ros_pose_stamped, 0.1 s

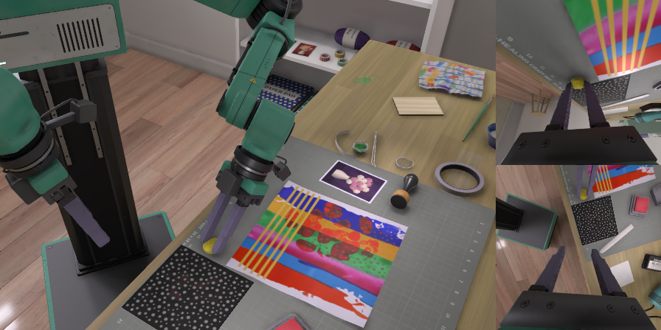R 437 -5 167, 0 28 -96, 97 25 7, 52. L 407 177 22, 17 -54 -82, 95 31 0, 23. Camera 957 21 679, -71 29 -65, 38 93 0
right_pose: {position: {x: 0.4367, y: -0.0055, z: 0.1672}, orientation: {x: -0.603, y: -0.785, z: -0.113, w: 0.087}}
right_gripper: {position: 0.0520}
left_pose: {position: {x: 0.4073, y: 0.1772, z: 0.0224}, orientation: {x: 0.562, y: 0.772, z: -0.176, w: 0.240}}
left_gripper: {position: 0.0232}

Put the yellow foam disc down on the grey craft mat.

right_pose: {position: {x: 0.4421, y: -0.0093, z: 0.1463}, orientation: {x: -0.659, y: -0.735, z: -0.128, w: 0.095}}
left_pose: {position: {x: 0.4073, y: 0.1773, z: 0.0205}, orientation: {x: 0.563, y: 0.772, z: -0.175, w: 0.239}}
left_gripper: {position: 0.0230}
